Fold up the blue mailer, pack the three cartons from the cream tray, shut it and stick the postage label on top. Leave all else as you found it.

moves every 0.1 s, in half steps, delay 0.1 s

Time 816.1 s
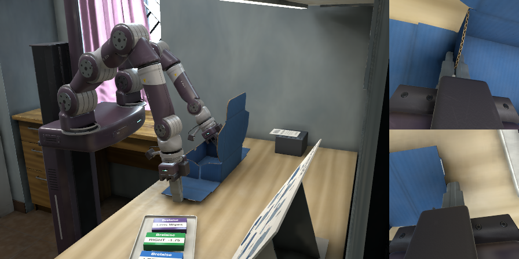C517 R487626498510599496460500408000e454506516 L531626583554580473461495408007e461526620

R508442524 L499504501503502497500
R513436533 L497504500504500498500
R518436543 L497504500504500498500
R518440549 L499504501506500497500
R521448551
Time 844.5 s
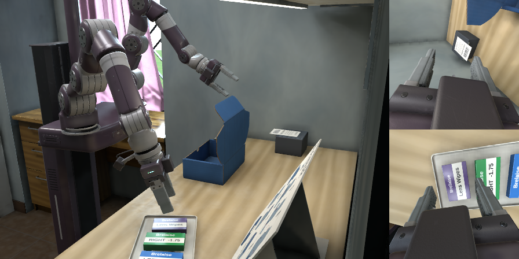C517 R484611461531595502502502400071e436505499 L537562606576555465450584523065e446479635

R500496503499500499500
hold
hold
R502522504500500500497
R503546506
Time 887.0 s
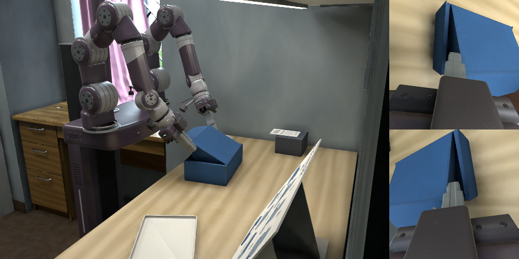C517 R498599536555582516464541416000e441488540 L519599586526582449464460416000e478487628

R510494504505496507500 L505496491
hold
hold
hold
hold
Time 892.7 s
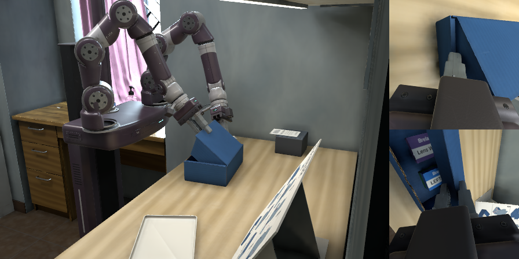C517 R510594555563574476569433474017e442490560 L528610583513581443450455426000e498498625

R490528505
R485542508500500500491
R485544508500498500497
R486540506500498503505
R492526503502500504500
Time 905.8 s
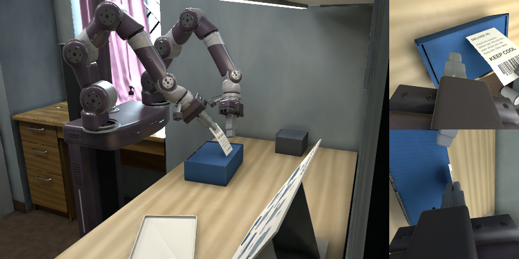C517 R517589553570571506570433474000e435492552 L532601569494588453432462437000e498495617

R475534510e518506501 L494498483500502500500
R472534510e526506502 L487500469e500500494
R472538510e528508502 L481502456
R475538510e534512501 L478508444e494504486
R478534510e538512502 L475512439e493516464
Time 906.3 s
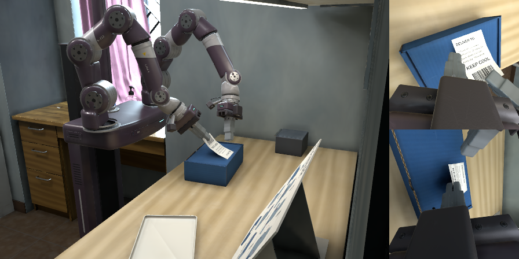C517 R510600555570571506570433474000e443495553 L528603559493588454432462438000e497497611

R483528506e534512501 L475518439e495520461
R487524505e530512500 L476520443e497522462
R492518503e524510500 L480520457e500520470
R494510503e518506501 L488518475e503516479
L494514489497500500500e505512488
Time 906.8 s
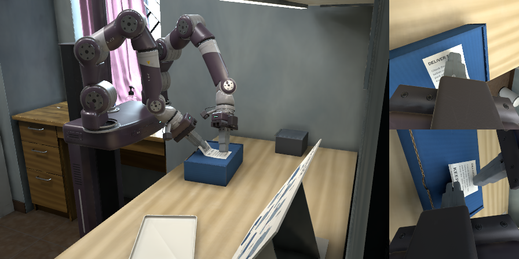C517 R508606556570571506570433474000e450498553 L523608546493588454432462438000e496502602

L499512499e507510495
R499498501 L499510501e506508497
L499512501e504508496
L499512501e504508496
Le504508496
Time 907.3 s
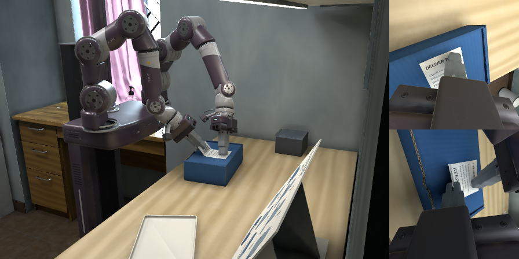C517 R507606556571571506569433473000e451498553 L523610545493588452431461438000e497503601

hold
hold
R506492500500500500522 L499508501
R510488495
R504488498 L499508501
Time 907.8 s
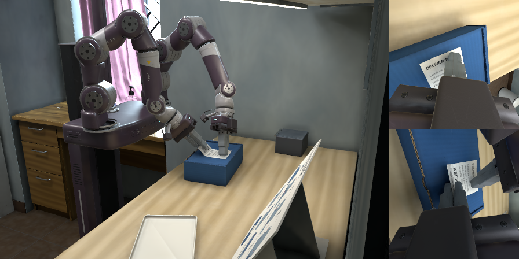C517 R508605556571570506569433473022e450497552 L523610545493588453432461438000e497503601

R489496506
R476494511
R469488513
R462482514e474480511 Le501504499
R461474516e469472510 Le500506500
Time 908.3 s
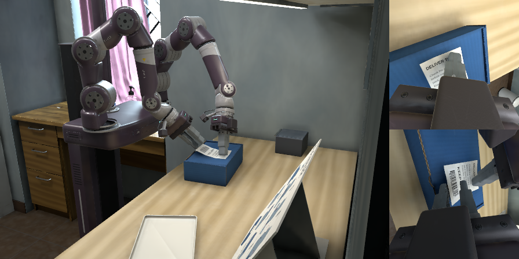C517 R502602559571570506569433473022e445494554 L523610545493588452432461438000e497503601

R464462516e449466508 Le500506500
R471454508500500500518
R487462472
R503474435
R509482419 L499508501
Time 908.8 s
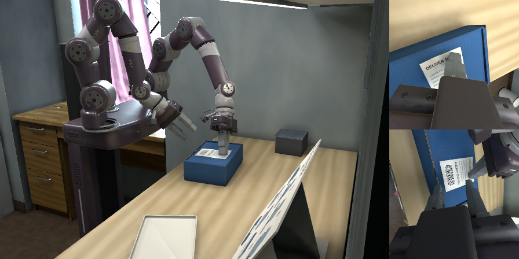C517 R496592554571570506569433473040e432487552 L523610545493588452431461438000e497504602

R510482417
R510482415
R510482415499502501500
R509482416e499500472
R509482419e494502489 Le507500493
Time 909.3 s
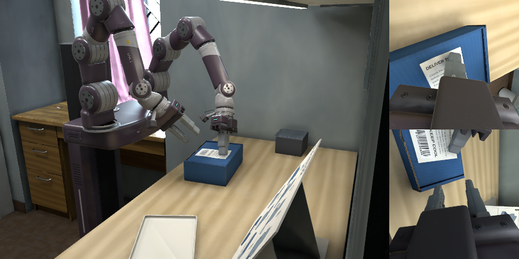C517 R499588531570571507570433473040e433485543 L523610545493588453431461438000e497504602

R508484429
R506488446
R503494470
R501496490
hold
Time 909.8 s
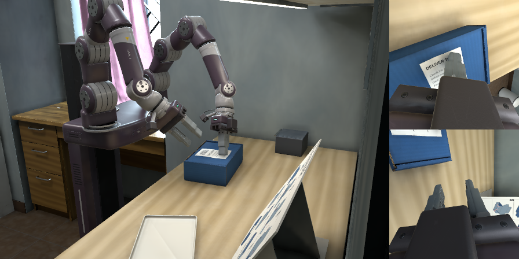C517 R500585519570571507570433473040e433485539 L523610545493588453431461438000e497503601

hold
L494492503
L487482505
L469484513
L451496521
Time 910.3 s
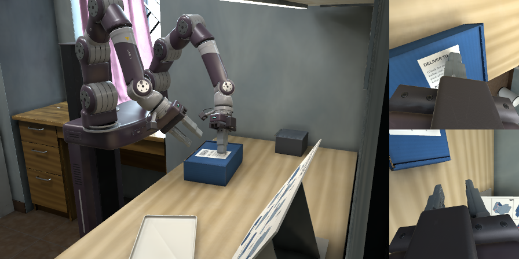C517 R501585519570571506570433473040e433485539 L520607546493588453432462438000e495500603

L461512516
L482520508
L494516503
L497504503
L494492503
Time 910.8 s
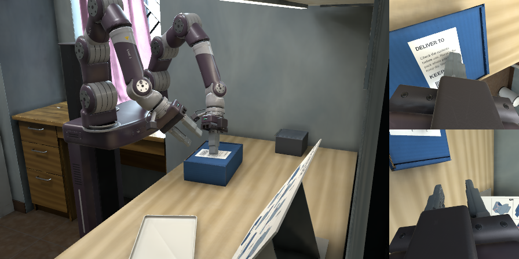C517 R501585519570571506570433473040e433485539 L515610548493588453431461438000e493500602

L486480506
L465484514
L447498522
R499498501 L461512516
L482520508
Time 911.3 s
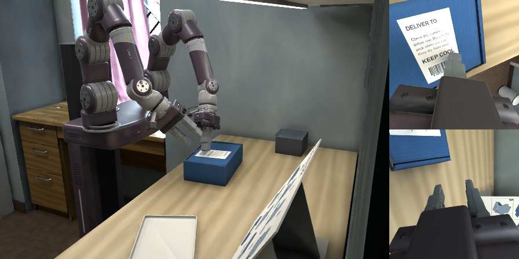C517 R500585519570571506570433473040e433485539 L506609552494588453431462438000e488498605

L496516502
hold
L499506501
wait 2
L499486501
L502464507501500501540
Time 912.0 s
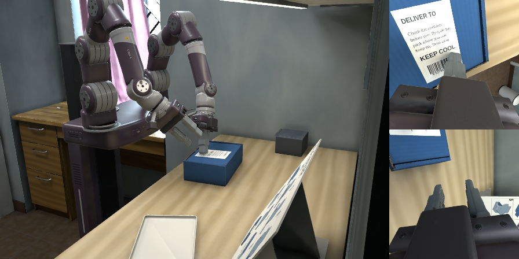C517 R501585519570571506570433473040e433485539 L506610552493588453431462438000e487498605

L514444532500502500540
L527436560500502500540
L537440575501500501523
L542450582501502501500
L546462586501502501500
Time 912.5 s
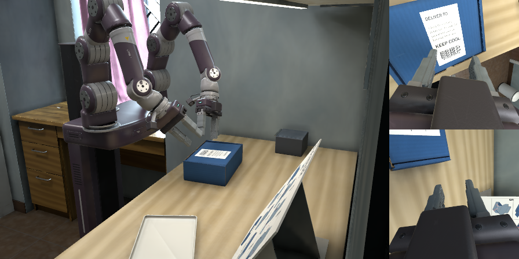C517 R501585519570571506570433473040e433485539 L512595565492588453431461439060e485487619

L551472587
L552480588
L551486587501498499500
L540486572
L527486554503498497500
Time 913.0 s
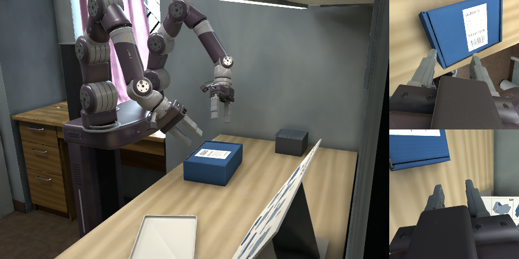C517 R501585519570571506570433473040e433485539 L526588588492587452431460439060e487486631

L511492529
hold
hold
hold
hold
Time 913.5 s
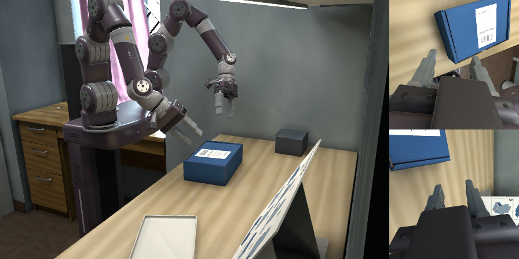C517 R501585519570571506570433473040e433485539 L528587593493588453431462438060e487485632

hold
L500498503
hold
hold
hold
hold
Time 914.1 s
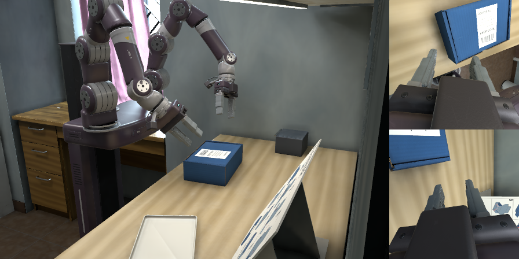C517 R501585519570571506570433473040e433485539 L528587593493588453431462438060e487485632

hold
hold
hold
hold
hold
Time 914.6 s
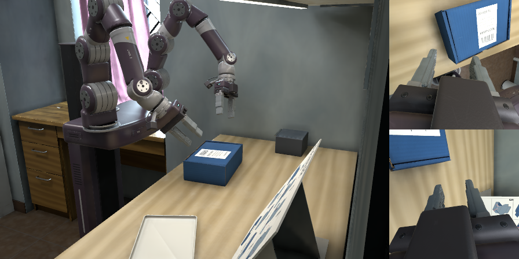C517 R501585519570571506570433473040e433485539 L528587593493588453431462438060e487485632

done
